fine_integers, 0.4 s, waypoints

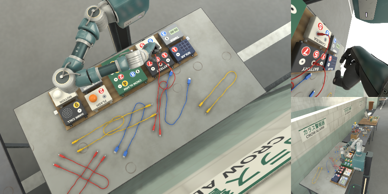R 332 14 172, 39 54 -75, -85 52 -8, 12, tips 17 28 106, 18 66 108, 6 44 74, -10 40 66, -21 39 60. Base. Camera 697 -308 1187, -20 13 -97, 56 83 0
33188,1368,17224,-12346,21156,3711,1222,1728,2770,10639,1757,6633,10762,578,4352,7373,-959,4003,6569,-2102,3882,5956,0,0,0

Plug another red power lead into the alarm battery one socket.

33273,1330,17198,-12353,21182,3721,1246,1776,2736,10635,1752,6631,10755,570,4357,7389,-967,3999,6497,-2076,3886,5966,3181,2945,7
